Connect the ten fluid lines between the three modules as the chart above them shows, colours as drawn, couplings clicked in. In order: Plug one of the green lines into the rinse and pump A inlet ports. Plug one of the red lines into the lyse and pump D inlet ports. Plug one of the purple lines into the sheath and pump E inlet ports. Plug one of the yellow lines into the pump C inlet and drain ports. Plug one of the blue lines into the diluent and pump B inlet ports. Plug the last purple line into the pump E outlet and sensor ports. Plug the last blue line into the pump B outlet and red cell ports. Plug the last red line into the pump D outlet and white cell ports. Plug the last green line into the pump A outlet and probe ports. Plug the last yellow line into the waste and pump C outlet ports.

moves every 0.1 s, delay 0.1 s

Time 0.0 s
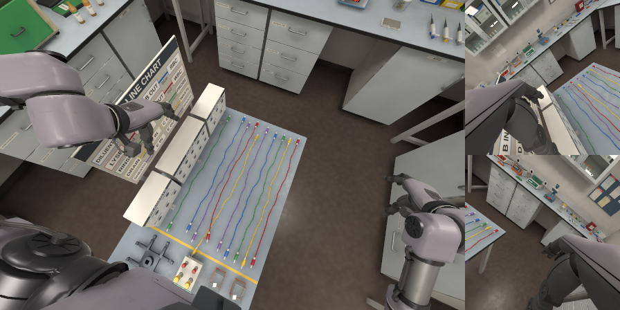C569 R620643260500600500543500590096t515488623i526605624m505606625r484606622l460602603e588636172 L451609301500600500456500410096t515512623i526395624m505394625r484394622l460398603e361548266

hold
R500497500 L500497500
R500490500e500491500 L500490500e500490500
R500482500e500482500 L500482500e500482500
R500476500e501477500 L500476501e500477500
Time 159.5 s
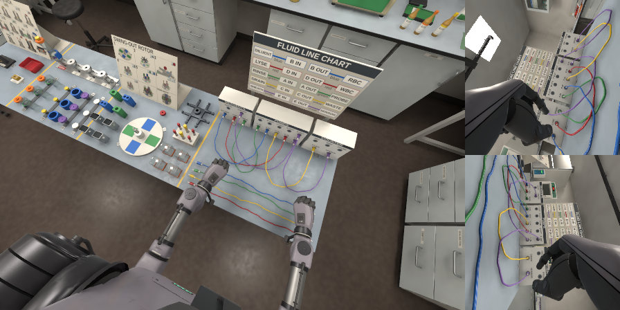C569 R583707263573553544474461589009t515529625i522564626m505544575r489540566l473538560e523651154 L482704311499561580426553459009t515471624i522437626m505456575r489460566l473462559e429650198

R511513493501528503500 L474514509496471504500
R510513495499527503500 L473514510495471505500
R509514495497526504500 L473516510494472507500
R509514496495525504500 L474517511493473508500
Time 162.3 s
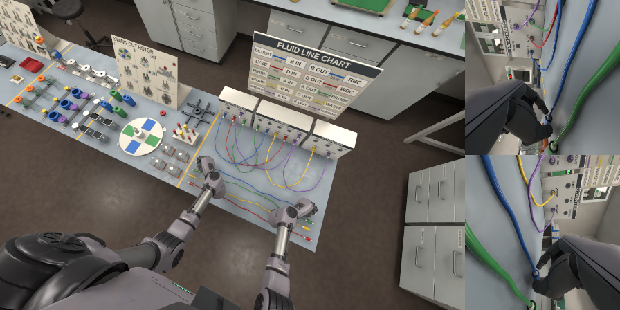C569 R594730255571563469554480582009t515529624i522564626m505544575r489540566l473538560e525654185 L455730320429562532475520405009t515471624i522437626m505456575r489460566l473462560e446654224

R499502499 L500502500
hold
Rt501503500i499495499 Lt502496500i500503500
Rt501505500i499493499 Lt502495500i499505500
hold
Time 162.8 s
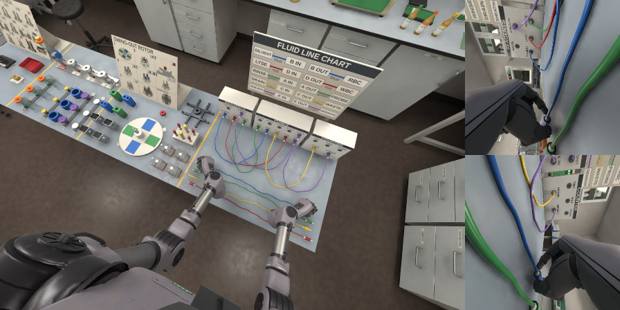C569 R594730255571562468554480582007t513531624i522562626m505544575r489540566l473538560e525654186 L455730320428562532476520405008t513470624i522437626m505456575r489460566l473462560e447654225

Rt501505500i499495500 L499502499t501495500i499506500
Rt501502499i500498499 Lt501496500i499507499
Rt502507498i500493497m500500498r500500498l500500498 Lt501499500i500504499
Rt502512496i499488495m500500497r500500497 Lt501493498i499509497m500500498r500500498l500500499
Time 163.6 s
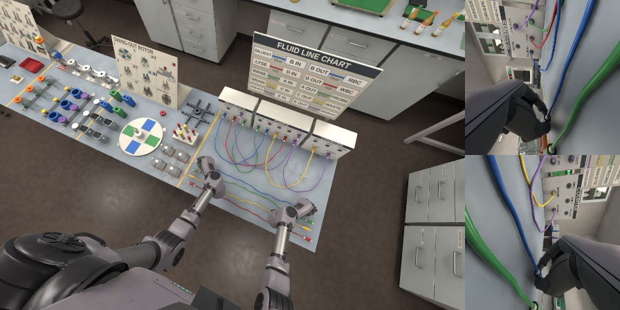C569 R594730255571563469554480582001t513535624i521558625m505544571r489540563l473538557e525654186 L455730320429562532475521405001t514464624i521441626m505456572r489460564l473462557e447654225

Rm500500497r500500497l500500498 Lt504487496m500500497l500500498
Lm500500497r500500497l500500498
R499495498503496499500t504520492i498479490m500500497r500501497l500501498 L499494497502504498500t505479492i498524489m500500497l500500498
R499484496508488496500t505528488i498472485m500500497l500501498 L499479495509511495500t506472487i498531484m500500497r500499497l500499498
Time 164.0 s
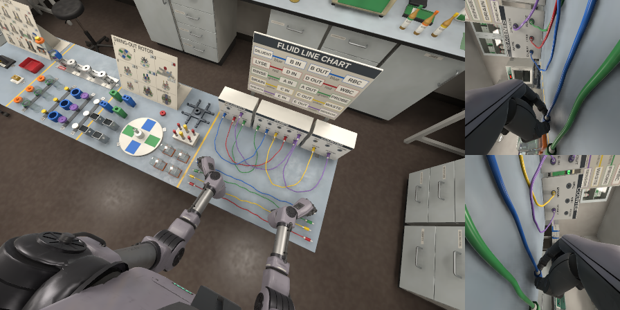C569 R594730255572563469553479582001t513535624i521558625m505544567r489540559l473538555e525654184 L456730320429562533475521405000t513464624i521442626m505456568r489460560l473462555e446654223

R498475494511482495500t505526489i498475487m500500497r500501498l500501498 L498466494513518494500t506470487m500500497l500499498
R498471495511478494500t507528488i498472485m500500497r500501499l500501498 L500461494514522495500m500500497r500499498l500499498
R498470499509477494500t509527488m500501498r500501499 L506461496512524496500t509471487r500499498
R497471501506476494500r500501499 L514464495510525497500m500499498l500499499
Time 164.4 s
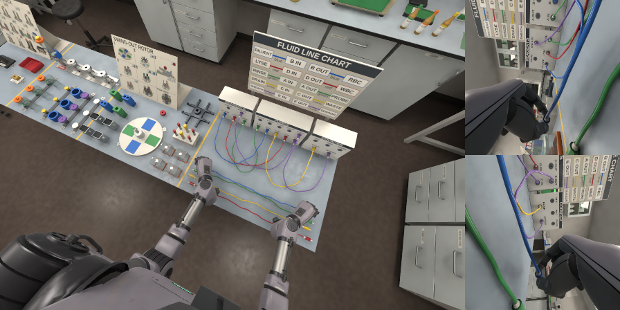C569 R593721254580560494533466588000t510536623i521557625m505544564r488541557l473539553e521654171 L456718319443561556458536417000t509463623i521444625m505456565r488459558l473461552e438653210

R496472504504475494500r500501499l500501499 L523469495508526498500
R493474506503475495500 L531477495505526498500t512471486r500499499l500499499
R491476511501474496500e506496482 L536483495503527499500
R488478516500473496500e514497485 L538485495502528500500
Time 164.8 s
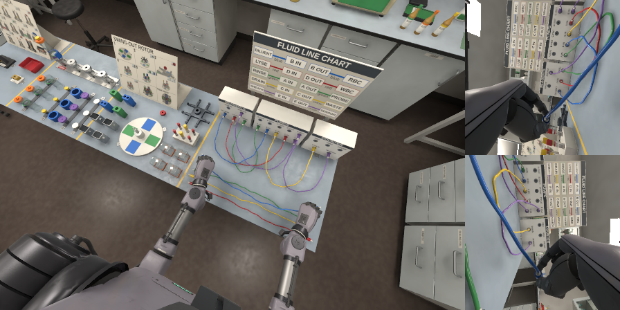C569 R591710257580554526498459591000t510537623i521557625m505545563r488543556l472540551e522652157 L466706317470555578433546442000t509463623i521443625m505455563r488458556l472460551e431651200

R485480519498473497500t511527488e517499490 L540486496501528500500
R485483521497474498500 L540487496500527500500
R484485523495475499500 L537488497499526501500
R484486524494476499500 L537489497498525502500
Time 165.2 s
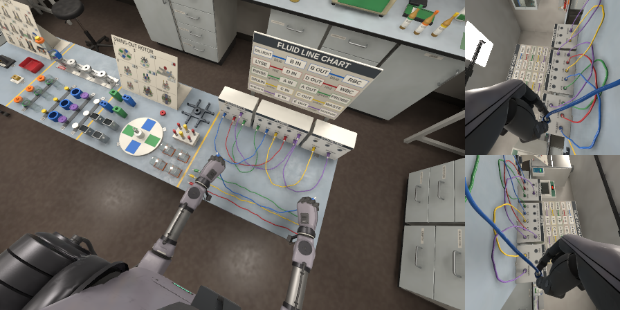C569 R584702266565552555458464583000t511536623i521557625m505545563r488543556l472540551e528652154 L485700315506554584415546476000t510463623i521443625m505455563r488457556l472460551e431651201

R483486525493477500500 L538488498498524503500t513471487i498530484
R482485527492477500500 L541488498497525503500
R482485527491480501500 L537489498496523503500
R484487523492484501500 L530491498496518503500
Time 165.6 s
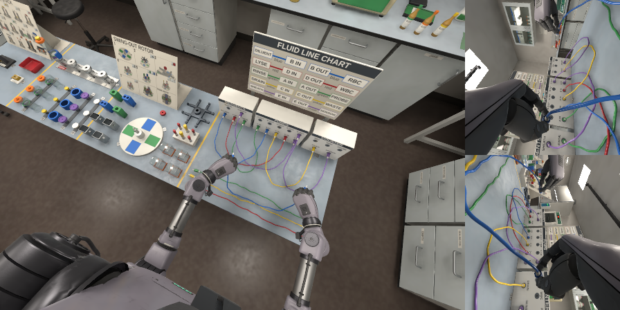C569 R577697276547558567435471571000t511536623i521557625m505545563r488543556l472540551e532653160 L500696313528557577409542502000t512463623i521443626m505455563r488457555l472460551e435653206

R488490518493488501500 L523493498497513502500
R493493512495492501500 L517495499498509501500
R495496506497496501500t511525489i498475487 L509497500499505501500t508477491i498525488r500499500
Rt511517494i499482492m500500499 Lt508486495i499517493m500500499l500499499
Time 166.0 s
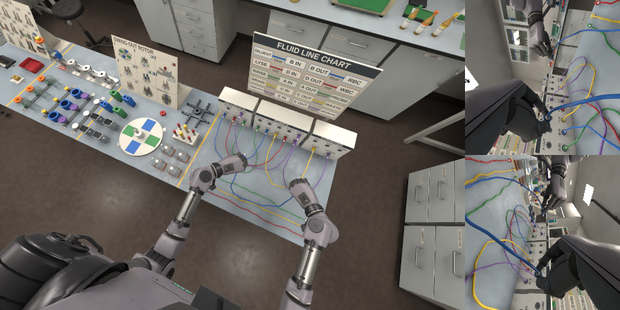C569 R571693284535565568424477561000t511536623i521557625m505545563r488543556l472540551e533655169 L511693312541561567410540519000t514464624i521442626m505455563r488457555l472460551e441654212

Rt510512496i499487495 Li498516493
Lt506485495
Rt505513496 Li499516494l500500501
Rt502514496 B503499500
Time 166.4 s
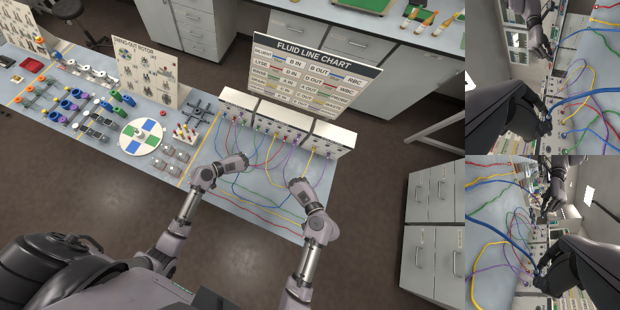C569 R570692284533566567423478560002t518534624i521558625m505545562r488543556l472540551e533655170 L512693312542562567410539520002t517466624i521442626m505455562r488457555l472459550e441654213

Lt502484495i499515494m500500501 B512497500
R501499501 B526494500
B540492500
Rt501514495m500500501 B551490500
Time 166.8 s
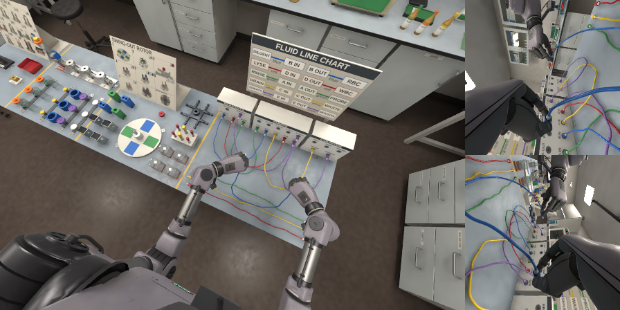C570 R570693284533566567423478560002t517534625i521558625m505545562r488543556l472540551e533655170 L512693311542562566410539520002t516466625i521442626m505455562r488457555l472459551e442654213

B557488500
B558488500
B554489500
B545491500
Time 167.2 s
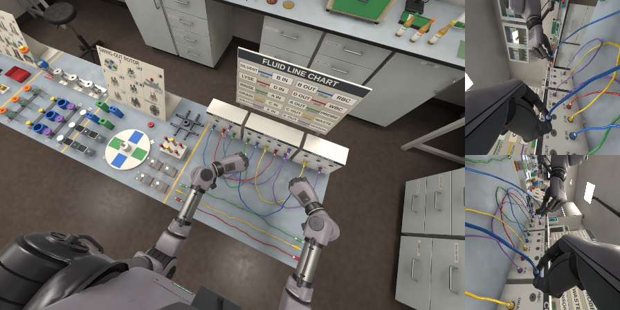C569 R571692284534566568423478560002t516534624i521558625m505545563r488543556l472540551e534655172 L512693312542562567410539520002t516466625i521442626m505455563r488457555l472459551e443654215

R499501499 Lt502484495 B533493500
B519496499
hold
Rt501514496i499487495
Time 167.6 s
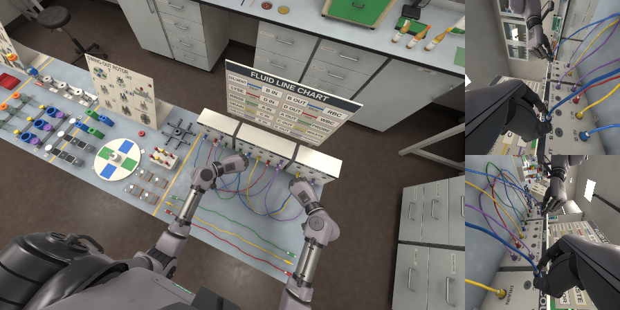C569 R571692285534566568423478560002t516534624i521558625m505545563r488543556l472540551e533655170 L512693312542562567410539520002t515466625i521442626m505455563r488457555l472459551e441654213

hold
hold
hold
hold
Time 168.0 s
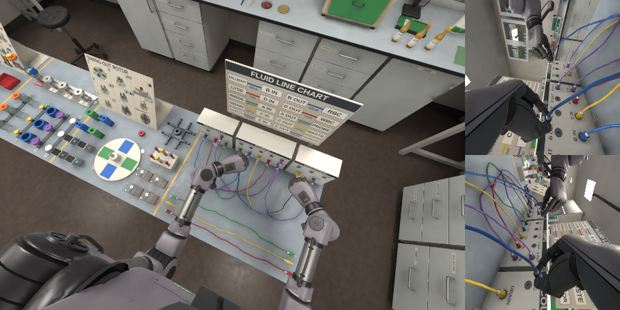C569 R570692284533566567423478560002t514534624i521558625m505545563r488543556l472540551e533655170 L512693312542562567410539520002t515466624i521442626m505455563r488457555l472459551e441654213

R503513509500498500500 L505512508498503500500
R506524517501496500500 L510523516497505501500
R508522521 L511521520498505501500t503483494i499516493
R507516517501498500500t504516494i499484493 L510515515t503480493i498519492
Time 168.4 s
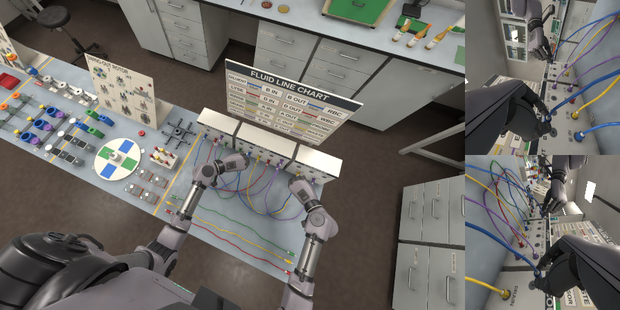C569 R572697288532565569421477558002t514535624i521558625m505545563r488543556l472540551e536655174 L514698315544563564411539522002t515466624i521442626m505455563r488457555l472459551e442655219

R505511512t504519493i499481492 L506510511499501500500t503477491i498522490
R505505509t504516494i499484493 L505506508t505474489i498524488
R503503506t503514495i499486494m500500499 L503503506t505482494i498517493m500500499
R502502504t504513496i499487495 L502502505t507486495i499514494
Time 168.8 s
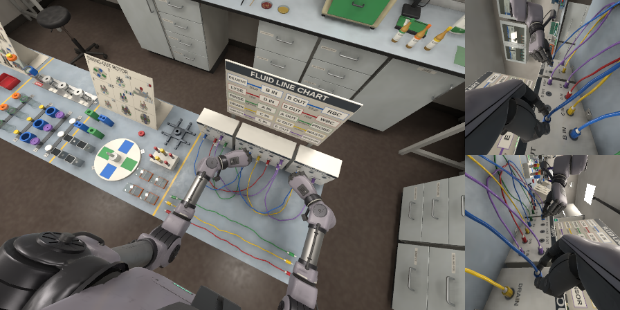C569 R574702294530565570420477556001t514535624i521558625m505545563r488543556l472540551e541655181 L517702320545564562411539524000t512464624i521443626m505455563r488457555l472459551e443655228

R501502503 L501502504
R501501503 L501501503
R501500502 Lt505485495m500500501
hold
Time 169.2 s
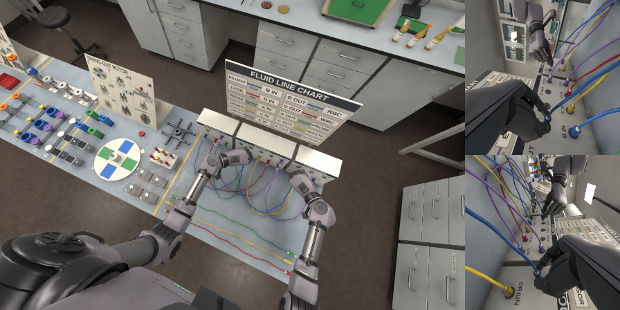C569 R575703295530565570420477556002t514534624i521558625m505545562r488543556l472540551e541655182 L518703322545564562411539524001t514465624i521442626m505455562r488457555l472459551e444654230

hold
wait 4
R499501500
L499500500
R499500499
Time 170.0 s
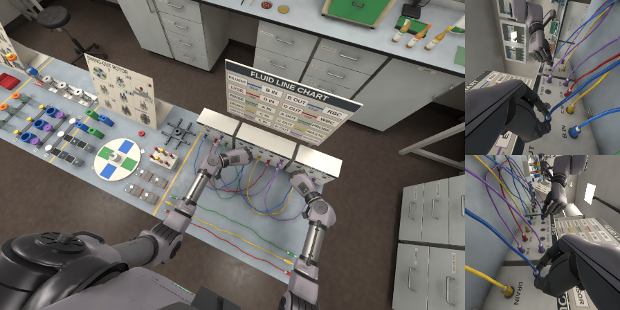C569 R575703295530565570420477556002t514535624i521558625m505545562r488543556l472540551e541655182 L518703322545564562411539524001t514465624i521442626m505455563r488457555l472459551e444654230

hold
hold
R501499503497500501500 L501500502
R502498505495500502500 L502500504500499500500
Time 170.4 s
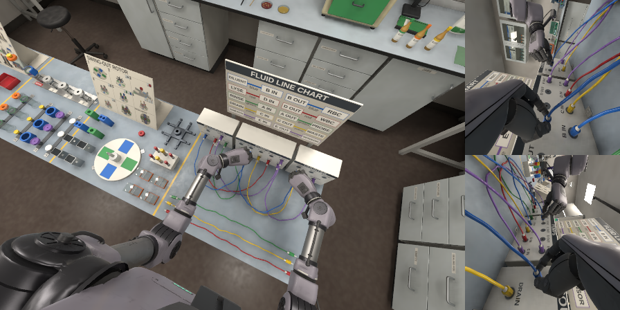C569 R575703295530565570420477556002t514535624i521558625m505545562r488543556l472540551e541655182 L518703322545564562411539524001t514465624i521442626m505455563r488457555l472459551e444654230

R502498507 L502500506t503485495
R502500505 L502500505
R502500505 L502499504
R502499504 L502499504
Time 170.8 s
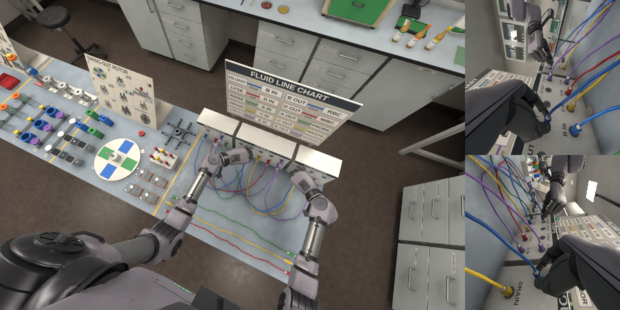C569 R576703297529568567421478557002t514535624i521558625m505545562r488543556l472540551e542654186 L519703324545564562411539523001t514465624i521442626m505455563r488457555l472459551e445654232

R501499503 L502499504
R501499503t502513496m500500501 L502499504t504482494i499517493
Lt504479492i498520491
R502499503 L502499504t505476490i498523489
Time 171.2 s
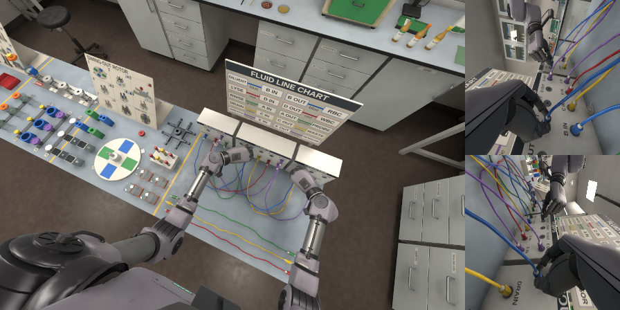C569 R576703298529568567421478557002t514535624i521558625m505545562r488543556l472540551e542654187 L519703325545565562411539523001t514465624i521442626m505455563r488457555l472459551e445654233

R502499503500500500500t503516494i499484493 Lt505473489i498526488
Rt503519493i498482492 Lt506471487i498528485
R501499503t504522491i498479490 Lt506470486i497529484
Rt504525490i498476488
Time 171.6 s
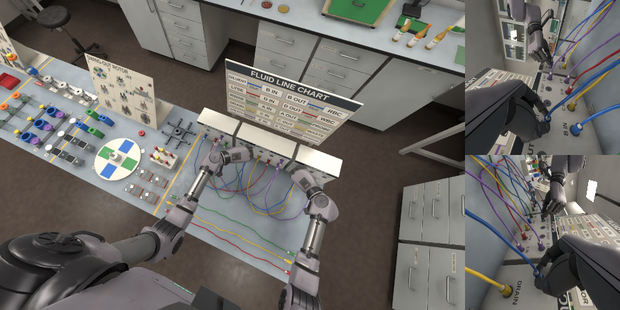C569 R576703298529569567421478557001t513535624i521557625m505545563r488543556l472540551e543654187 L519703325545565562411539523000t513464624i521443626m505455563r488457555l472459551e445654233

Rt506527488i498474486
Rt506528487i498473485 L502498502500500500500
L502498503
hold
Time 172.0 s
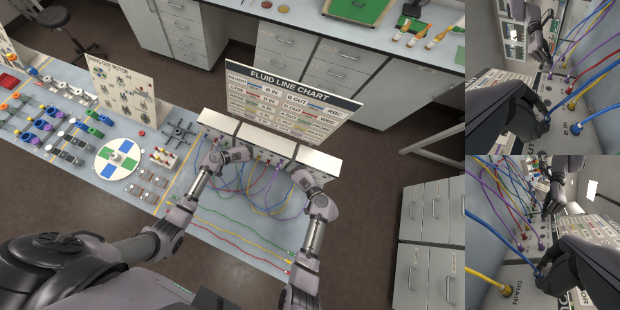C569 R576703298529569567421478557000t512536623i521556625m505545563r488543556l472540551e542654187 L519703325544565562411539523000t511464623i521443625m505455563r488457555l472459551e445654233

Lt510470486
hold
R501499504 L503499503
R501499505 L504499504
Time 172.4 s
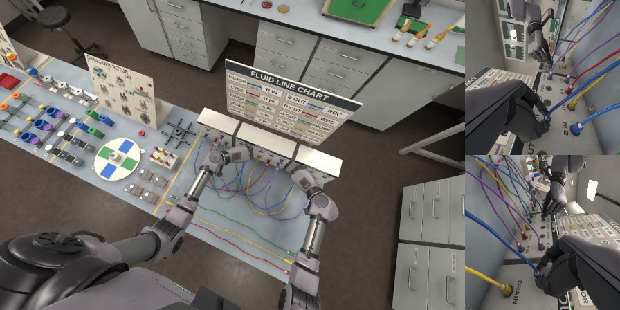C569 R576703298529569567421478557000t511536623i521556625m505545563r488543556l472540551e543654187 L519703325544565562411539523000t512464624i521443625m505455563r488457555l472459551e446654233

R501498507 L505498505
R502497508t509527488 L505497507
R503497509 L506497509
R503497511 L506496510
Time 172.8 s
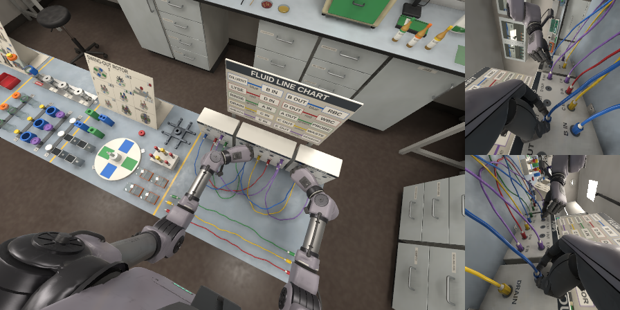C570 R576703299529569566421478557000t511536623i521556625m505545563r488543556l472540551e543654188 L520703325544565562411539523000t513464624i521443625m505455563r488457555l472459551e446654234

R504496512 L507495512
R504495513 L507494514
Lt504470487i498529484
R504495512
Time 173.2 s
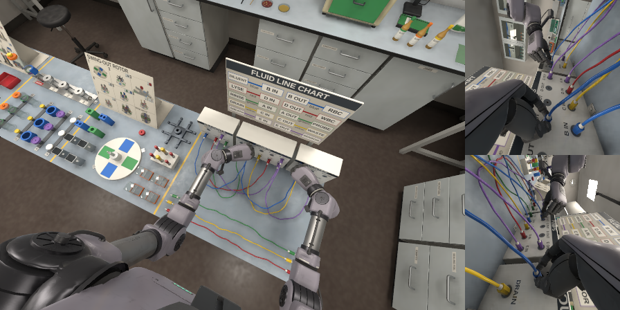C570 R577703300529569566421478557000t513535623i521556624m505545563r488543556l472540551e543654190 L521703327544566561411539523001t515465624i521443625m505455563r488457555l472459551e447653236

R504496510t505528488
L506495510
Rt504523491i498478490 Lt504475490i498523488
R502498506501500500500t502509498i499491497 L503497506t501490497i499509496
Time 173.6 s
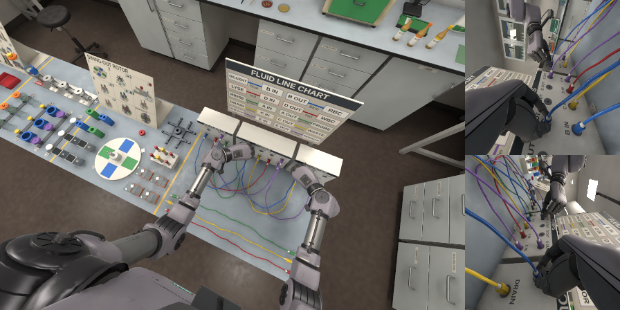C570 R577702301529569566421478557000t513535623i521556624m505545563r488543556l472540551e544653191 L521703327544566561411539523001t514465624i521444625m505455563r488457555l472459551e447653236

R500499502500500500500t501500500i500501500 L500499502500500500500t500501500i500499500
R499498499t501499500 L499498499
R498497495 L497496496t500501500
R494491486t500500499i500501500 L492491487i500500499
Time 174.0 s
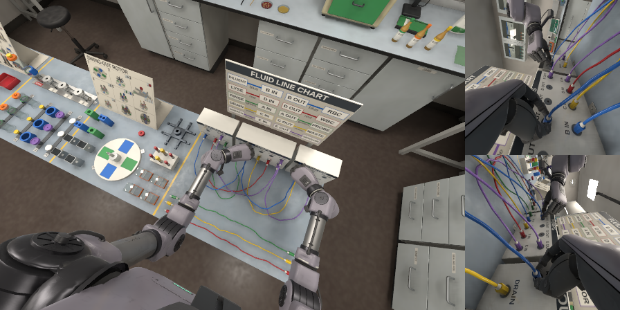C569 R577702300529569566421478557003t514533624i521558625m505545563r488543556l472540551e542654189 L520703326544566561411539523004t513467624i521442625m505455563r488457555l472459551e446654234

R490485476t500498500i500503500 L487485478t500502500i500498500
R487483467t500495500i500505500m500499504r500499503l500499503 L483484469t501505500i501494500m500501503r500501502l500501502
R487485461t501495501i501505501m500498507r500498506l501498505 L481484465i501494501m500501507r500503506l500501504
R489489462i500504501m500498508r500497507l501498506 L481487467m500502507r500503506l500501504
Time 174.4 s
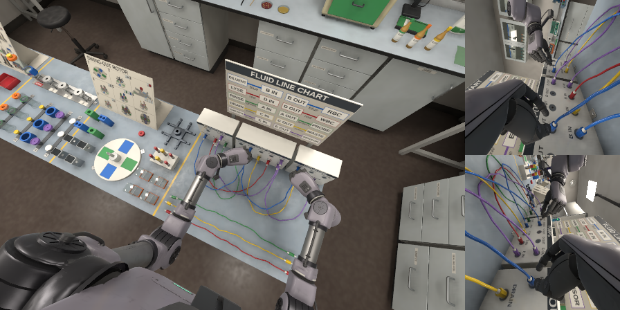C569 R572696290529569566421478557007t514531624i522561625m505544565r488542557l472540552e537655175 L514697317544566561411538523008t514470624i522439625m505456564r488457556l472460552e441655220

R491492468m500500506r500498506l500499505 L484490473t501501500m500501507r500502507l500501504
R494494480i500501500m500501504r500499504 L490494482i500499500m500500505r500501505l500501504
R497496488i500501500m500501503r500500503l500500502 L494497489l500501503
R499498495 L497498495r500500502l500501503
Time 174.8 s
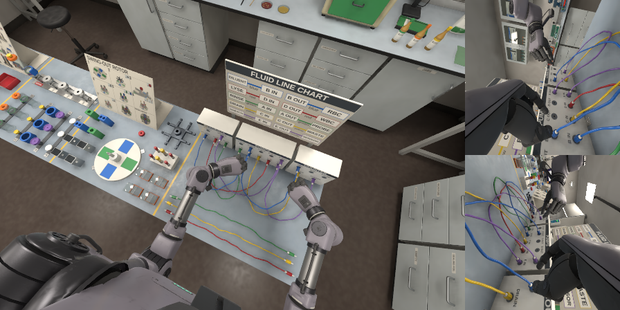C569 R569693278529569566421478557010t515528624i522564626m505543572r489540564l473538558e534654166 L508693307544566561411538523010t515472624i522436626m505457572r489460564l473461557e438654211

Lm500500501
Ll500501501
R500500500
B499500500
B493501500
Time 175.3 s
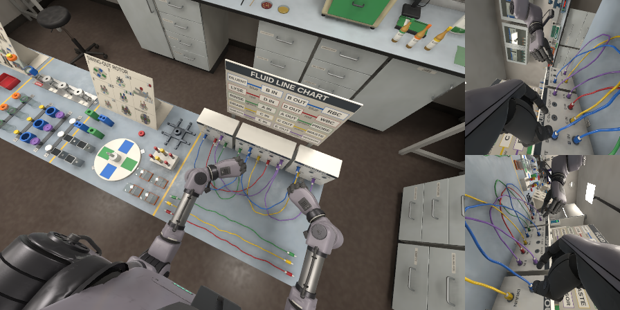C569 R568693277529569566421478557011t515528624i522564626m505544574r489540566l473538559e534654164 L508692305544566561411539523011t515472624i522436626m505457574r489460566l473462560e437654210

B481502500
B467503500
B454504499
B446505499
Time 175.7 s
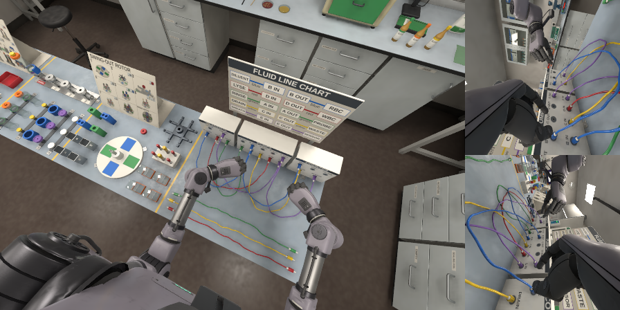C569 R568692277529569566421478557011t515528624i522564626m505544574r489540566l473538559e534654164 L508692306544566561411539523011t515472624i522436626m505457574r489460566l473462559e437654210

B439505499
B438505500
B441505500
B447505499
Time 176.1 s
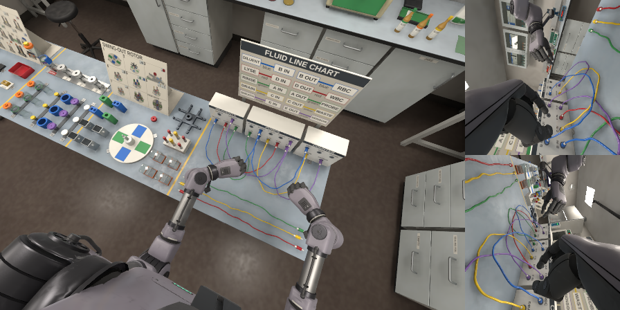C569 R568693277529569566421478557011t515528624i522564626m505544574r489540566l473538559e534654164 L508693305544566561411539523011t515472624i522436626m505457574r489460566l473462559e437653210

B456504499
B467503500
B482502500
hold
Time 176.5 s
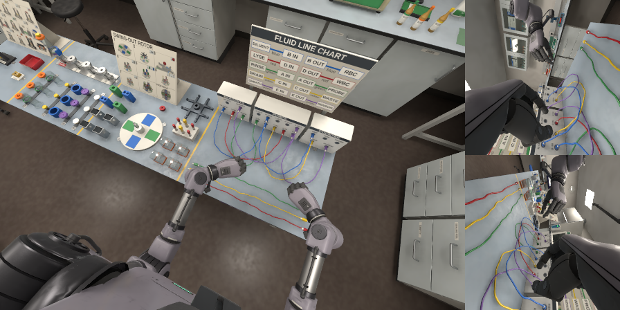C570 R568693277529569566421478557011t515528624i522564626m505544574r489540566l473538559e534654164 L507693305544566561411539523011t515472624i522436626m505457574r489460566l473462559e437653210

hold
hold
hold
hold
